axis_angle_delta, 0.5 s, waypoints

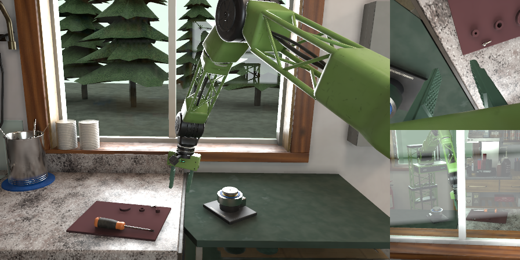R 1013 -107 88, 6 14 -99, 72 68 14, 53. Base. Camera 69 490 581, 79 -56 -24, -57 -82 1

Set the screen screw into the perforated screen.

position: 2.4 3.1 -0.8; rotation: 0.49 0.05 -0.87 35.0; gripper: 5.0
base: 0.0 0.0 0.0
